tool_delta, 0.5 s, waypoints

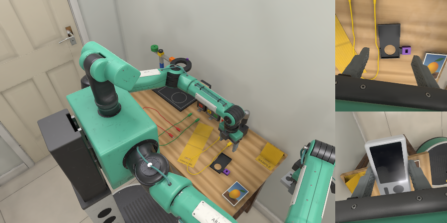R 437 852 408, 0 100 0, -81 0 -58, 57. L 256 1003 708, 1 100 -1, 58 -2 -82, 75. Base. Camera 1158, -3 73 68, 100 4 0

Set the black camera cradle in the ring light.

R500500499500500500490 L493509514500500524494 B500500500
